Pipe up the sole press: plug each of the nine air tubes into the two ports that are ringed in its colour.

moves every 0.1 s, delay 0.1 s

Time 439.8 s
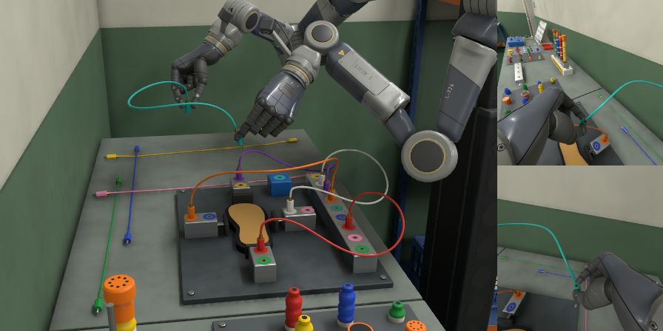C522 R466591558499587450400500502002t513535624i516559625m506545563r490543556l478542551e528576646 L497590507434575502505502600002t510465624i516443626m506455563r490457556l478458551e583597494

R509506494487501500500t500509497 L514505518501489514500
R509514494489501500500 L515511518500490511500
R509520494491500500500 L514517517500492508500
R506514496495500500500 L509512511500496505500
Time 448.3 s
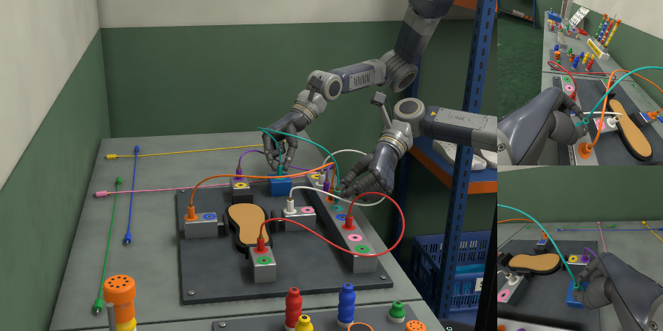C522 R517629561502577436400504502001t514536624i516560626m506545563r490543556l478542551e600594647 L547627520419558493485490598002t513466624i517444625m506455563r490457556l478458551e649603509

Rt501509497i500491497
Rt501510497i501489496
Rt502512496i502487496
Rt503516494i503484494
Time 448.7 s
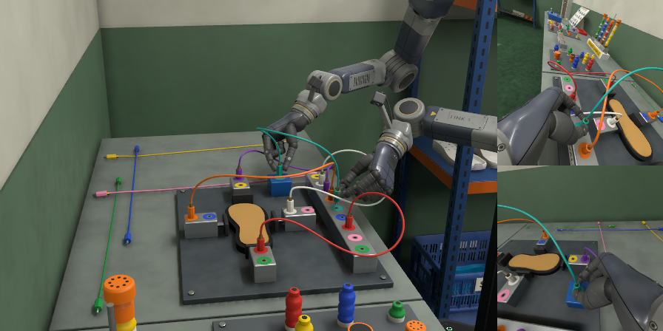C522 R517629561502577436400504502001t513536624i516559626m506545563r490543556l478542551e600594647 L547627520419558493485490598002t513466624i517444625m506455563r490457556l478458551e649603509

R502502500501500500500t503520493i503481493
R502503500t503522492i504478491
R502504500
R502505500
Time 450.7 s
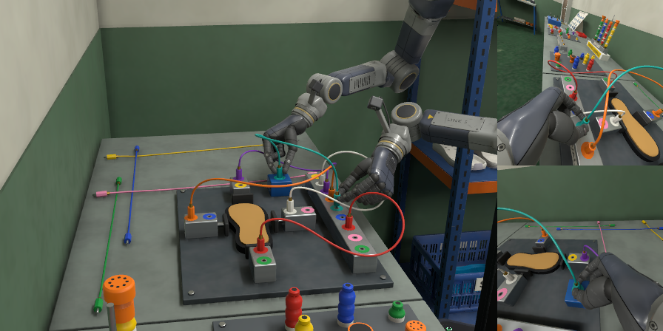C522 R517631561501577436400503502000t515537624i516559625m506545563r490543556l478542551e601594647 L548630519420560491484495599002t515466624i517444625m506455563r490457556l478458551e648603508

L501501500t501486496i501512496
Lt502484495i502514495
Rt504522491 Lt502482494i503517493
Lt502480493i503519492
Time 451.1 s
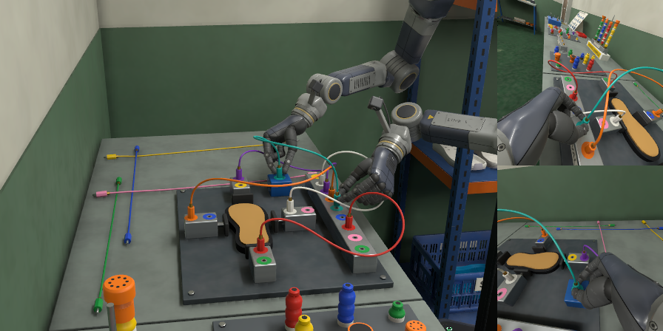C522 R517631561501577436400503502001t516537624i516559625m506545563r490543556l478542551e601594647 L548630520420560491484495599001t515465624i517444626m506455563r490457556l478458551e648603508

Li502520492
hold
Rt503521491 Lt503480493
hold
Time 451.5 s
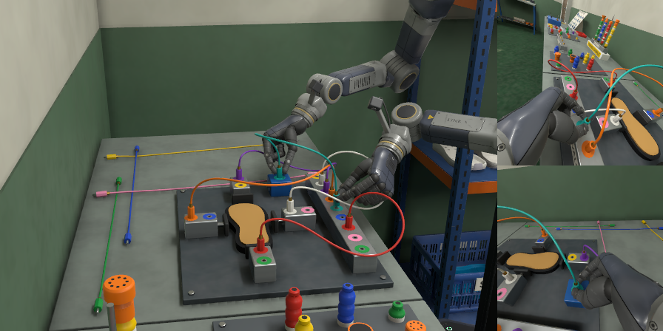C522 R517631561501577436400503502000t516537624i516559626m506545563r490543556l478542551e601594647 L548630520420560491485494599001t514465624i522445626m506455563r490457556l478458551e648603508

hold
L500501498t503478492i498520491
L501502498t503476491i498521490
Rt502521491 L501503498i500522489
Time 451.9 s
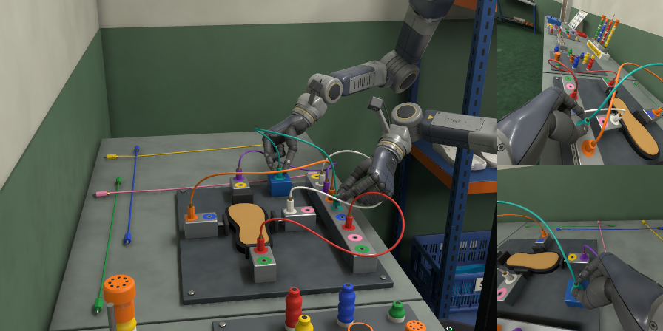C522 R517631561501577436400503502000t515537624i516559626m506545563r490543556l478542551e601594647 L548630520420560491485494599000t514465624i518445626m506455563r490457556l478458551e648603508

L501503499t503485494i503513494
L501502500t502492497i501507497
L502502500t501500502i498499502m500502512r500503510l501503509
L501501500
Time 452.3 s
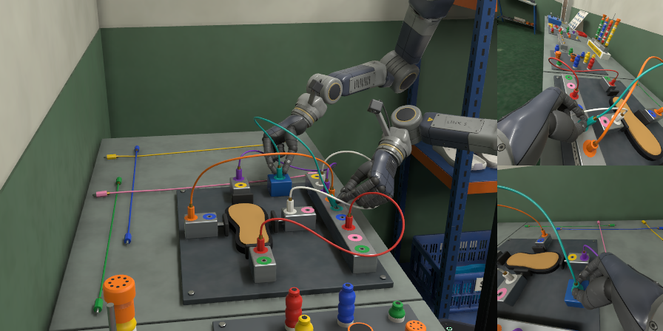C522 R517631561501577436400503502000t515537624i516559626m506545563r490543556l478542551e601594647 L548632520420560491484494599000t514459623i519450624m506455563r490457556l478458551e648603509

Lt501498501i500502500
Lt501494500i501505499r500500503
Lt501493499
Rt501521492 Lt501492499
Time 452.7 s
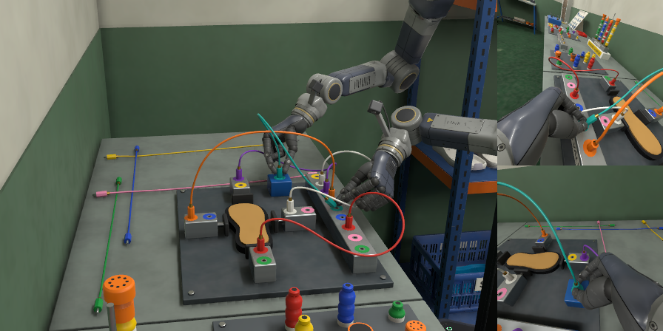C522 R517631561501577436400503502000t515537624i516559626m506545563r490543556l478542551e601594647 L548632520420560491484495599000t514460625i517449626m506457574r490460566l479461560e648603509

Lt502491497i501507498m500500499
R501499500500500500500 Lt503484493i503516493m500500497r500500497l500500498
Lt504476489i504525489l501500497
Lm500500497r500500497
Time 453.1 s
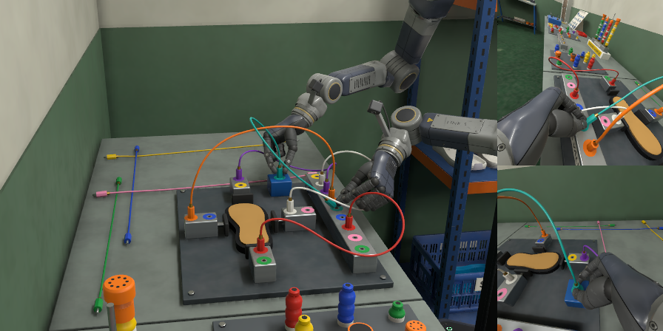C522 R517631561501577436400503502001t514536624i516559625m506545563r490543556l478542551e601594647 L548632520420560491484495599000t514458625i519449626m506457573r490460565l479461559e648603509

Lm500500497r500500497l501499497
Lt505476490i503523488m500500497r500500497
Lm500500497r500500497l500500498
Lm500500497r500500497l500500498
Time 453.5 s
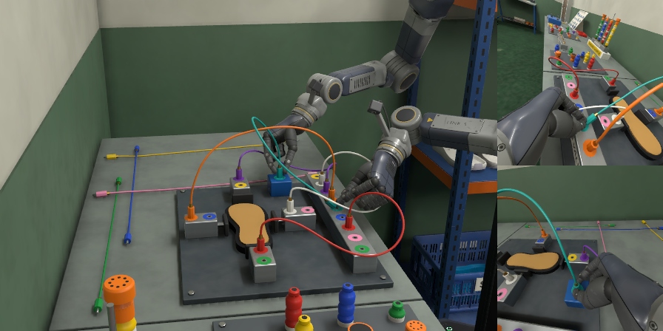C522 R517631561501577436400503502001t514536624i516559625m506545563r490543556l478542551e601594647 L548632520420560491484495599000t511457624i518451625m506457569r490460561l479460555e648603509

Lm500500497l500500498
Lm500500497r500499497l500499498
Lm500500497l500499498
Lt506485494i502514494m500500497r500499498l500499498
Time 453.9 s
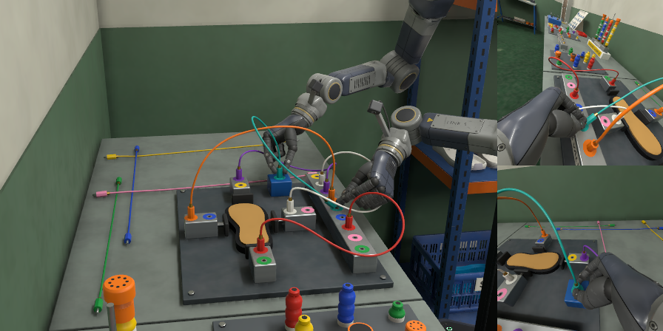C522 R517631561501577436400503502001t514536624i516559625m506545563r490543556l478542551e601594647 L548632520420560491484495599000t510456624i518451625m507457565r490459558l479460553e648603509

Lt505492497i501507497m500500497r500499497l500499498
Lt504498499i501501500m500499498r500499499
Rt501513495i502487495 Lm500499502r499499502l500500501
R501501500t500502499i500498499 Lt502496498i501503499m500500504r499500503l501501503
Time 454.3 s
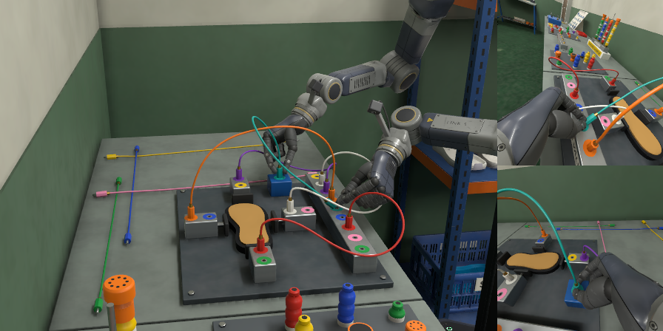C522 R517631561501577436400503502001t514536624i516559625m506545563r490543556l478542551e601594647 L548632520420560491484495599000t512458624i518448626m507456562r490458556l478458551e648603509

R501502500t500499500i500501500 Lt502496498m500500505r500500503
R501500500t500498500i500503500 Lr500500502l501501502
Rt500497500i500503500 Lm500500502r500500502
Rt500494500i499505500m500500502r500499501l500499501 Lt502496499l500500501
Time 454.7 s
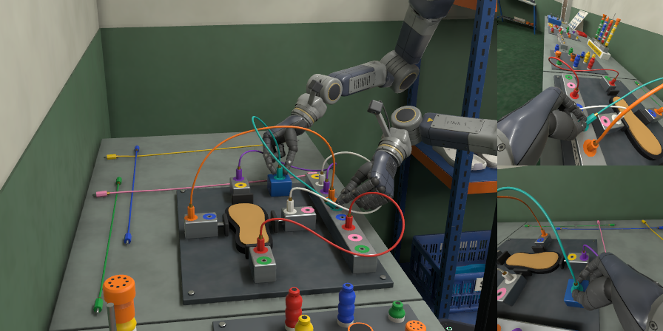C522 R517631561501577436400504502005t514533624i516562625m506545563r490543556l478542551e601594647 L548632520420560491484495599000t513458624i518448626m506456567r490458560l479460554e648603509

Rt501495500i499503500r500499502l501497503
Rm500499507r500498506l501498505
Rm500499504r500499504l501499503
Rm500499507l500501504
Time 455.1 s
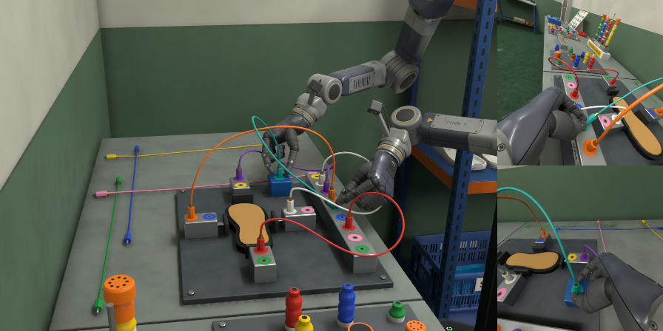C522 R517631561501577436400504502011t514529624i515565625m507544567r490541560l478540554e601594647 L548632520420560491484495599000t513458624i518449626m506456568r490458560l478460555e648603509

Rm500500505r500500502l500499504 Lt502496498
Rm500500505
Rr500500502l501499503
Rr500500502 Lt501497499
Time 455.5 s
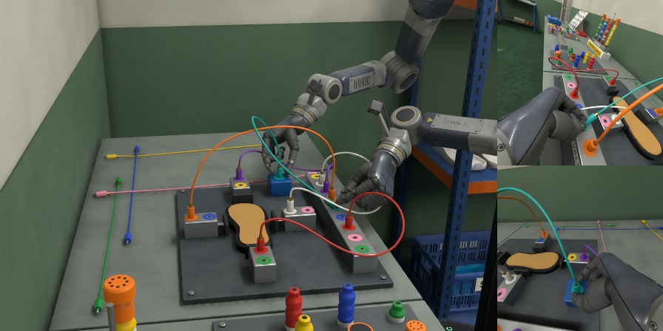C522 R517631561501577436400503502011t514529624i515565625m507543573r490541562l478539558e601594647 L548632520420560491484495599000t513459623i518449626m506456568r490458560l478460555e648603509

Rr500500502 Li500502499
Rr500500502
Rr500500502
Li501502499
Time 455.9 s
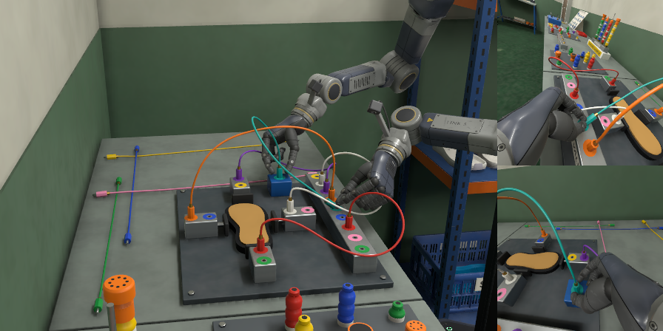C522 R517631561501577436400503502011t514529624i515565625m507544574r490541565l479539560e601594647 L548632520420560491484495599000t513459623i518449625m506456568r490458560l478460555e648603509

hold
hold
hold
hold
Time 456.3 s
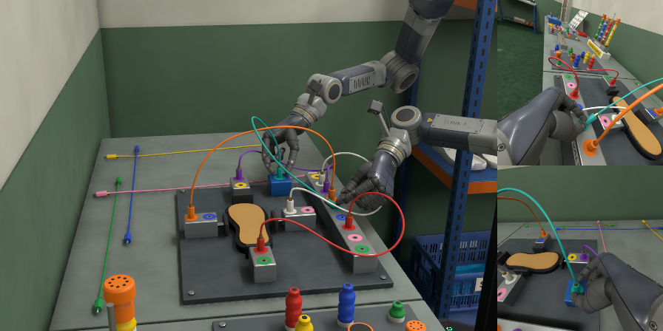C522 R517631561501577436400503502011t514529624i515565625m507544574r490541566l479539560e601594647 L548632520420560491484495599000t513459623i519448625m506456568r490458560l478460555e648603509

hold
hold
hold
R501493499498500499500i500499500
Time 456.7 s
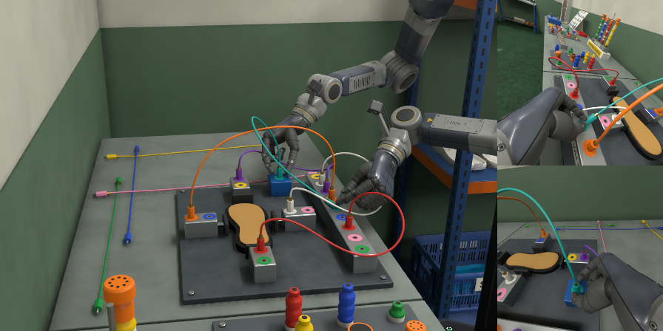C522 R517631561501577436400503502011t514529624i515565625m507544574r490541566l479539560e601594647 L548632520420560491484495599000t513459623i519448625m506456568r490458560l478460555e648603509

R501488498496500499500t501506499i501494499r500500499l500500499
R501491499497500499500t501502500i500498500r500499500l500501500
R501496500t501507498i501493498r500500499l500500499 Li500503499
Rt500498500i499501500r500500501l501500500
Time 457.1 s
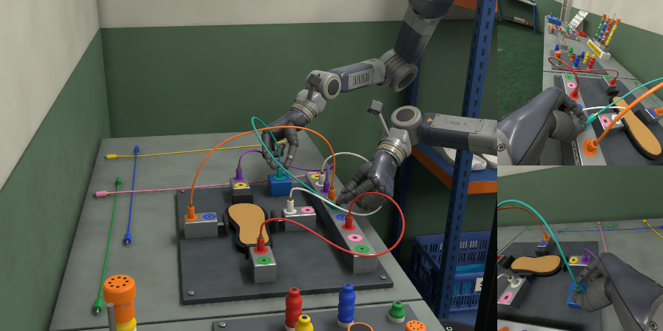C522 R517628561502574433400505502006t515532624i516562625m507544574r490540566l479539559e600593648 L548632520420560491484495599000t513459623i519448625m506456568r490458560l478460555e648603509

R501499499t500498501 Lt502496499
Ri499504501l500500501
Rt500502501i500498501
Rt500505500 Lt501497499
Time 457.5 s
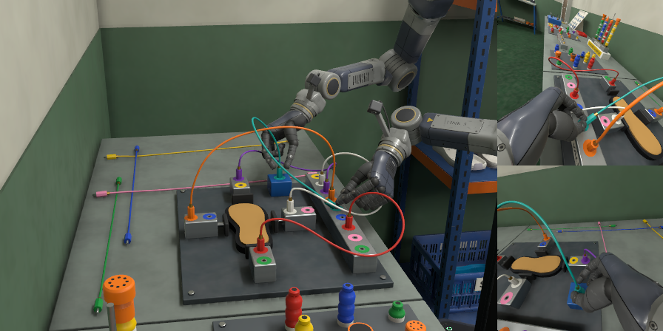C522 R517628561502574433400505502008t515530624i515562625m507544574r490540566l479539560e600593648 L548632520420560491484495599000t513458623i519448625m506456568r490458560l478460555e648603509

Rt500506500i501495500
Rt500502499
Rt500506498i501493498m500500499r500500499l501500498
Rt500507498i501492497m500500497r500500497l501500497
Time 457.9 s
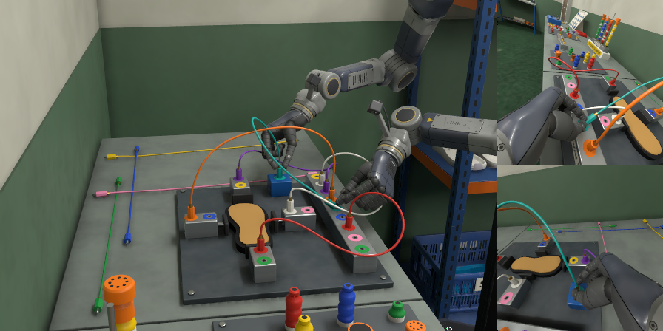C522 R517628561502574433400505502001t515535624i516558626m507544574r490540566l478539560e600593648 L548632520420560491484495599000t513458623i519448625m506456568r490458560l478460555e648603509

Rt500503499i500496498
Rm500500497r500500497l500500497
Rm500500497r500500497
Rm500500497l500500498
Rm500500497r500501498l500501498
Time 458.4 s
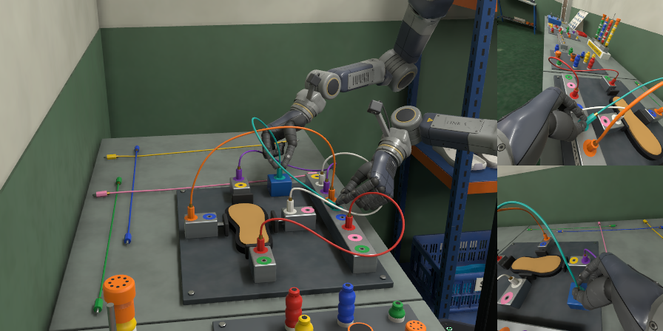C522 R517628561502574433400505502000t515537623i516556624m507544570r490540562l479539556e600593648 L548632520420560491484495599000t513458623i519448625m506456568r490458560l478460555e648603509

hold
R502500501r500501499
R503501502
R503503502
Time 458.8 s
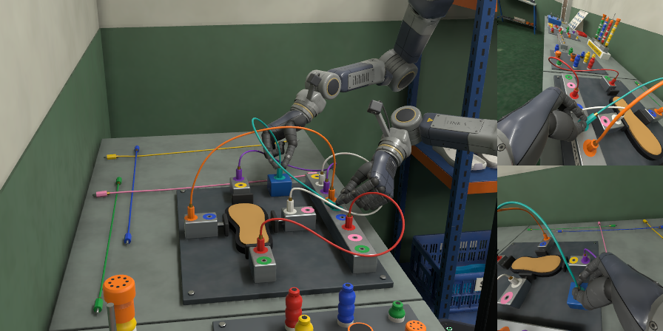C522 R517628561502574433400505502000t515537623i516556624m507544567r490541560l478540554e600593648 L548632520420560491484495599000t513458623i519448625m506456568r490458560l478460555e648603509

R503505502t500504499i500496499r500501499
R503507502i501495499m500500499l500501499
R503509501r500501498
R503510501
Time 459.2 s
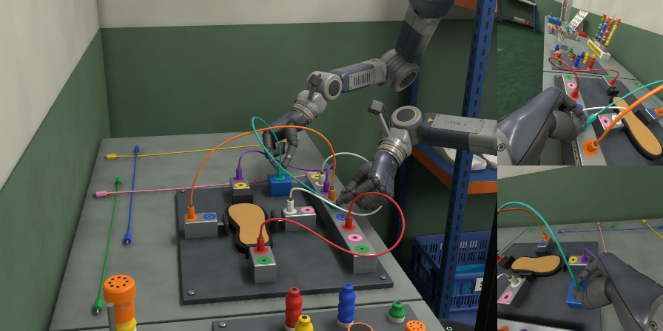C522 R517628561501574432400504502000t516537623i517556624m507544567r490542559l478541554e601593649 L548632520420560491484494599000t513458623i519448625m506456568r490458560l478460555e648603509

R503509501
Rr500500501
Rl501499501
Rm500500501r500499501
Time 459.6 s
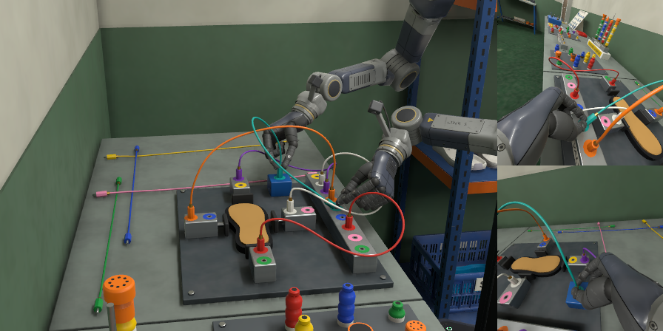C522 R517629561501573432400504502000t517537623i517555624m507544566r490542559l478541553e601593649 L548632520420560491484494599000t513458623i519448625m506456568r490458560l478460555e648603509

hold
hold
Li500502500
hold
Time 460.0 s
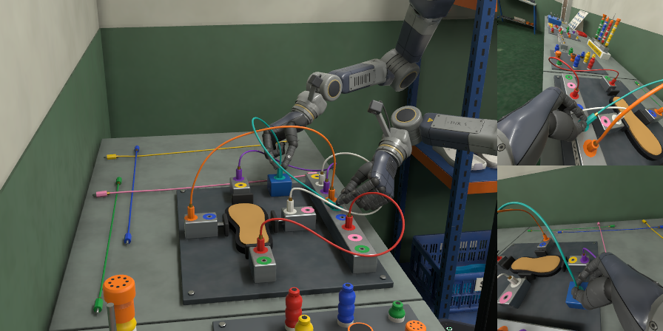C522 R517629562501573432400504502000t517537623i517555624m507544567r490541560l479540554e601593649 L548632520420560491484494599000t513458623i519448625m506456568r490458560l478460555e648603509

Li500503499
hold
hold
R502505500501500499500t498502499i499499499m500500501r500500501l500500501
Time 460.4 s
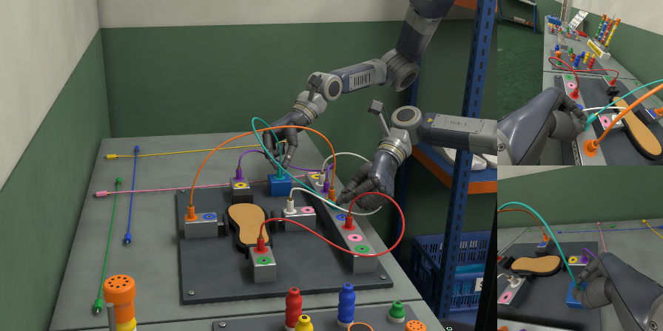C522 R517629562501573432400504502000t517537623i517555624m507544567r490541560l479540554e601593649 L548632520420560491484494599000t513458623i519448626m506456568r490458560l478460555e648603509

R501502499500500500500t498496500i498505500m500499503r500499504l500500502
R501501499t498492501i498509501m500498504r500499505
R501500500t499491501i499510501m500499504r500499505l500500502
Rt499493501i499508501m499500503r500500502l500500502
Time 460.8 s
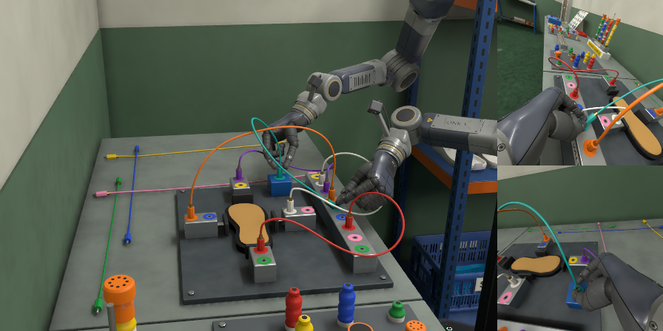C522 R517629561501574432400504502005t515532624i516561625m507542571r490540564l479540556e602594648 L548632520420560491484494599000t513458623i519448625m506456568r490458560l478460555e648603509

Rt500497500i500503500r500500502
Rm500501502l500500502
Rt500501500i500499500
hold
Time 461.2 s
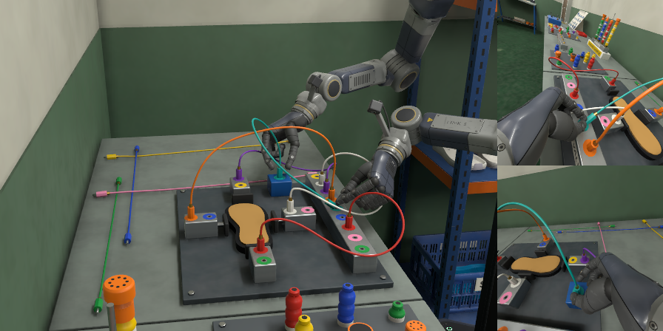C522 R517629561501573432400504502012t515528624i516566625m506543573r490540566l478540558e602593648 L548632520420560491484495599000t513458623i519448625m506456568r490458560l478460555e648603509

Rl501499501
hold
hold
hold
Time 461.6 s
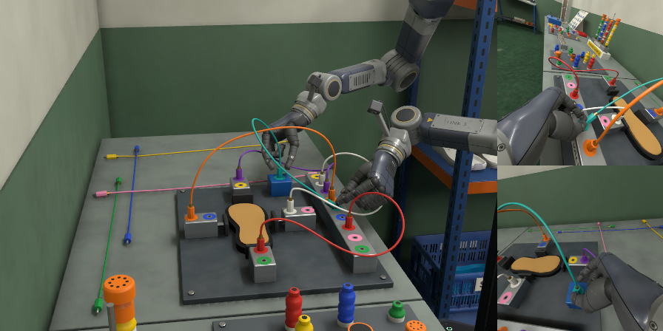C522 R517629561501573432400504502011t515529624i515566625m507544574r491540566l479539559e602593648 L548632520420560491484495599000t513458623i519448625m506456568r490458560l478460555e648603509

hold
hold
hold
Li500502499
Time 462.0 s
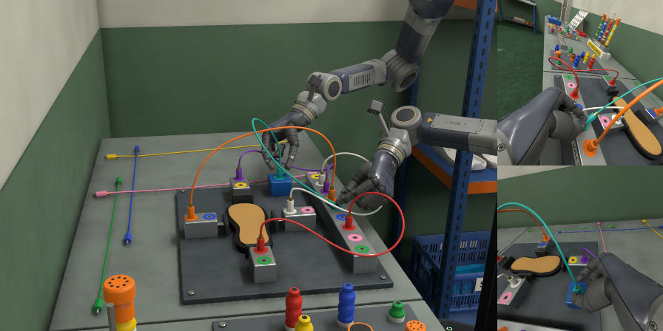C522 R517629561501573432400504502011t515529624i515566625m507544574r491540566l479539559e602593648 L548632520420560491484495599000t513458623i519448625m506456568r490458560l478460555e648603509

hold
hold
hold
hold
hold
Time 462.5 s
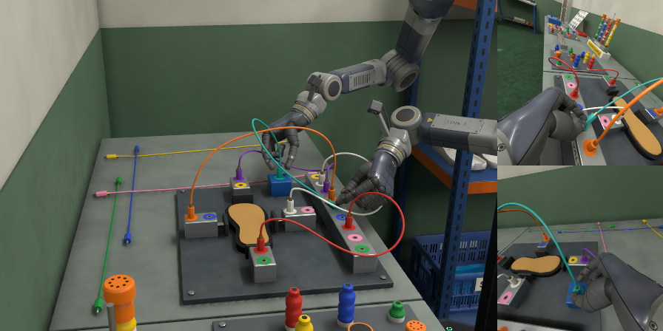C522 R517629561501573432400504502011t515529624i515566625m507544574r491540566l479539559e602593648 L548632520420560491484495599000t513458623i519448625m506456568r490458560l478460555e648603509

hold
hold
hold
hold
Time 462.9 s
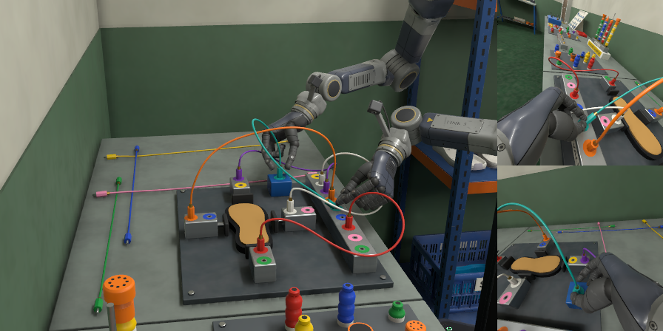C522 R517629561501573432400504502011t515529624i515566625m507544574r491540566l479539559e602593648 L548632520420560491484495599000t513458623i519448625m506456568r490458560l478460555e648603509

hold
hold
hold
hold
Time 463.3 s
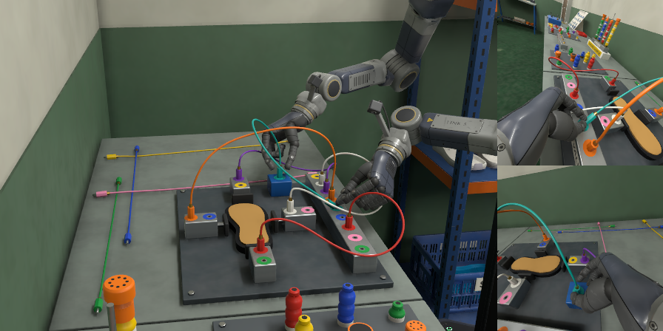C522 R517629561501573432400504502011t515529624i515566625m507544574r491540566l479539559e602593648 L548632520420560491484495599000t513458623i519448625m506456568r490458560l478460555e648603509

hold
hold
hold
hold
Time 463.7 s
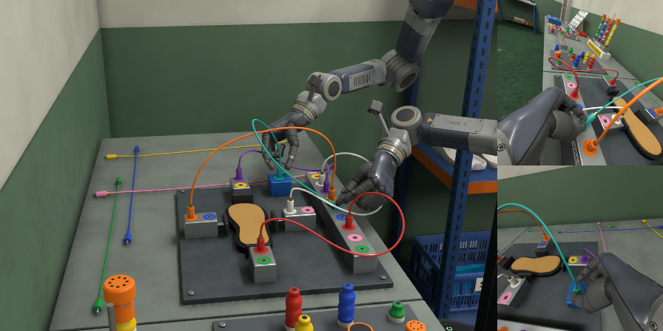C522 R517629561501573432400504502011t515529624i515566625m507544574r491540566l479539559e602593648 L548632520420560491484495599000t513458623i519448625m506456568r490458560l478460555e648603509

hold
hold
hold
hold
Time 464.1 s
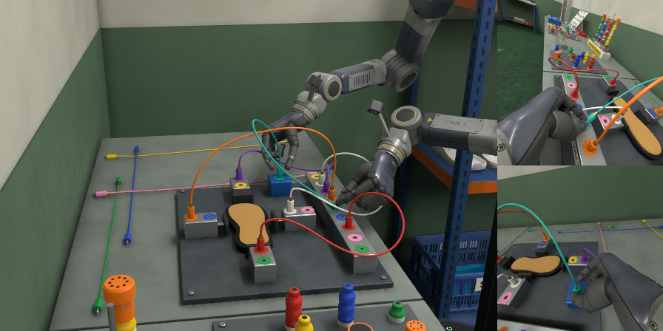C522 R517629561501573432400504502011t515529624i515566625m507544574r491540566l479539559e602593648 L548632520420560491484495599000t513458623i519448625m506456568r490458560l478460555e648603509

hold
hold
hold
hold
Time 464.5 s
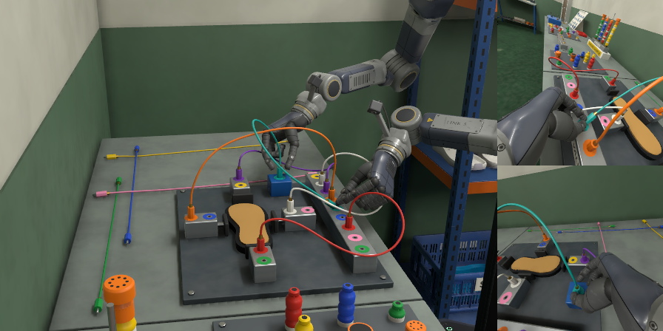C522 R517629561501573432400504502011t515529624i515566625m507544574r491540566l479539559e602593648 L548632520420560491484495599000t513458623i519448625m506456568r490458560l478460555e648603509

hold
hold
hold
hold
hold
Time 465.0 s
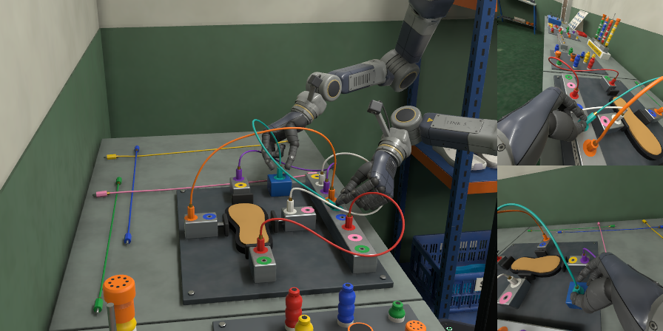C522 R517629561501573432400504502011t515529624i515566625m507544574r491540566l479539559e602593648 L548632520420560491484495599000t513458623i519448625m506456568r490458560l478460555e648603509

hold
hold
hold
hold
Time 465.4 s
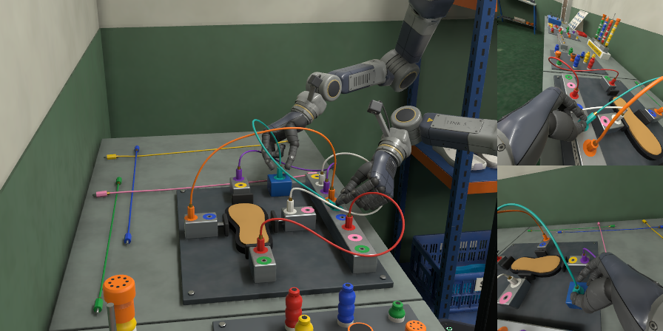C522 R517629561501573432400504502011t515529624i515566625m507544574r491540566l479539559e602593648 L548632520420560491484495599000t513458623i519448625m506456568r490458560l478460555e648603509

hold
hold
hold
hold
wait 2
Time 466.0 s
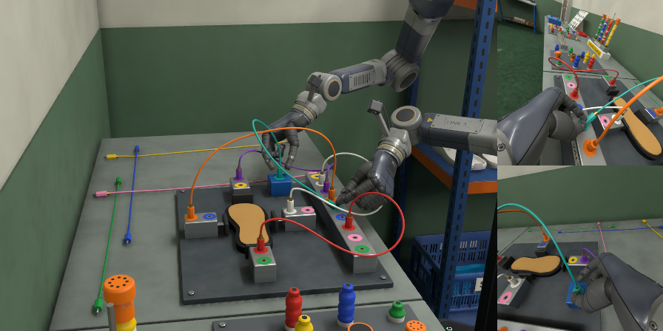C522 R517629561501573432400504502011t515529624i515566625m507544574r491540566l479539559e602593648 L548632520420560491484495599000t513458623i519448625m506456568r490458560l478460555e648603509

hold
hold
hold
hold
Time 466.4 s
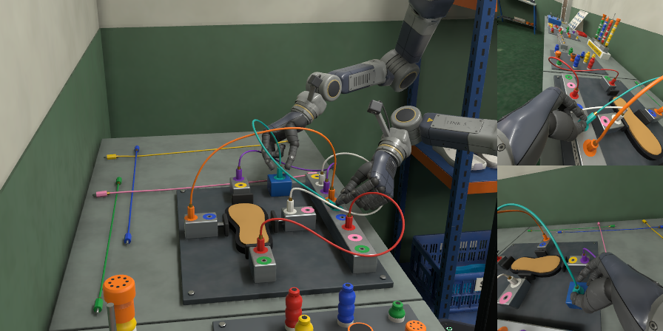C522 R517629561501573432400504502011t515529624i515566625m507544574r491540566l479539559e602593648 L548632520420560491484495599000t513458623i519448625m506456568r490458560l478460555e648603509

hold
hold
Li500503499
hold
hold
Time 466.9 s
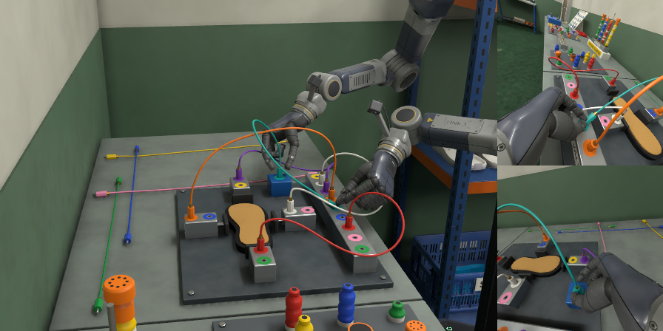C522 R517629561501573432400504502011t515529624i515566625m507544574r491540566l479539559e602593648 L548632520420560491484495599000t513458623i519448625m506456568r490458560l478460555e648603509

hold
hold
hold
hold
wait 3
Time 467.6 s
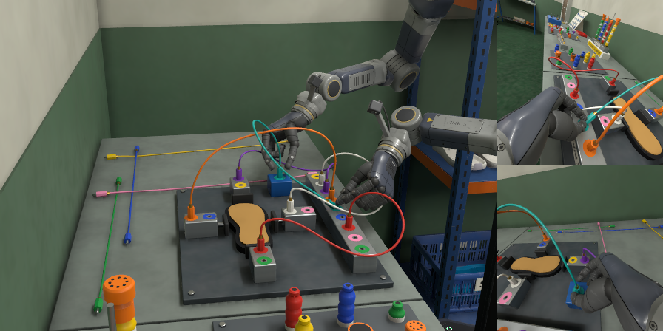C522 R517629561501573432400504502011t515529624i515566625m507544574r491540566l479539559e602593648 L548632520420560491484495599000t513458623i519448625m506456568r490458560l478460555e648603509

hold
hold
hold
hold
hold
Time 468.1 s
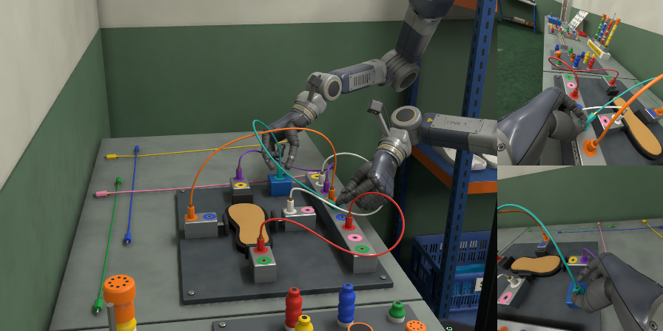C522 R517629561501573432400504502011t515529624i515566625m507544574r491540566l479539559e602593648 L548632520420560491484495599000t513458623i519448625m506456568r490458560l478460555e648603509

hold
hold
hold
hold
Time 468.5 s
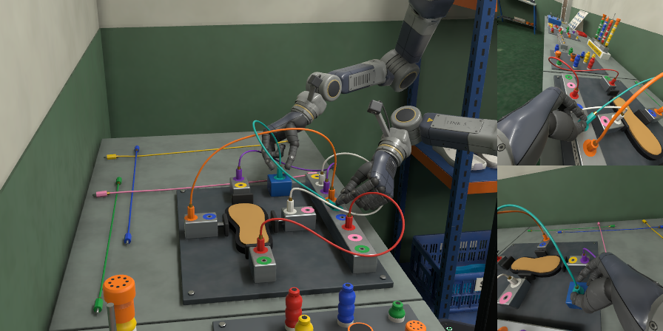C522 R517629561501573432400504502011t515529624i515566625m507544574r491540566l479539559e602593648 L548632520420560491484495599000t513458623i519448625m506456568r490458560l478460555e648603509

hold
hold
hold
hold
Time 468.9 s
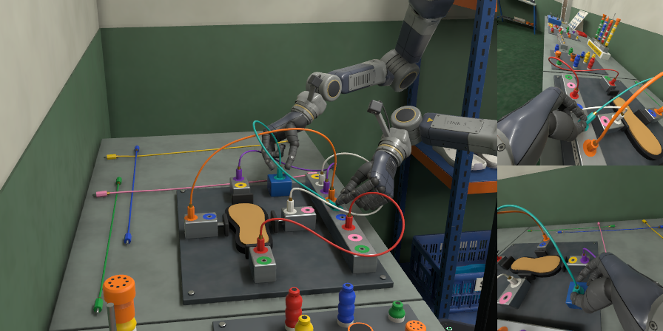C522 R517629561501573432400504502011t515529624i515566625m507544574r491540566l479539559e602593648 L548632520420560491484495599000t513458623i519448625m506456568r490458560l478460555e648603509

hold
hold
hold
hold
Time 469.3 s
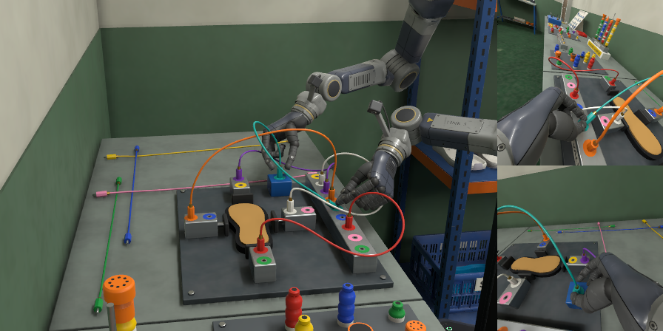C522 R517629561501573432400504502011t515529624i515566625m507544574r491540566l479539559e602593648 L548632520420560491484495599000t513458623i519448625m506456568r490458560l478460555e648603509

hold
hold
hold
hold
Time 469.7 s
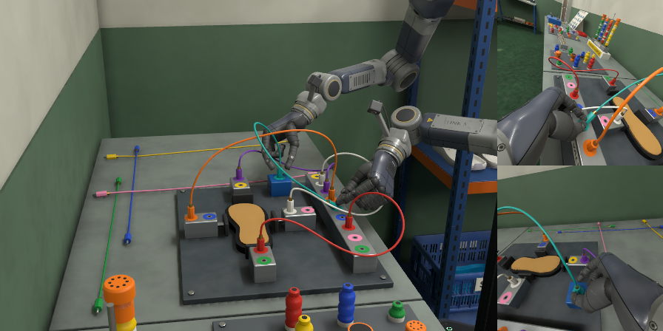C522 R517629561501573432400504502011t515529624i515566625m507544574r491540566l479539559e602593648 L548632520420560491484495599000t513458623i519448625m506456568r490458560l478460555e648603509

hold
hold
hold
hold
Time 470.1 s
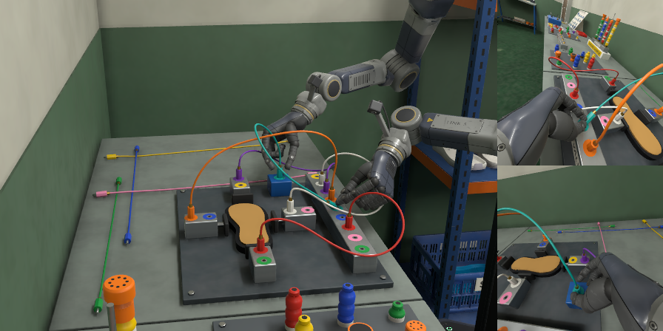C522 R517629561501573432400504502011t515529624i515566625m507544574r491540566l479539559e602593648 L548632520420560491484495599000t513458623i519448625m506456568r490458560l478460555e648603509

hold
hold
hold
hold
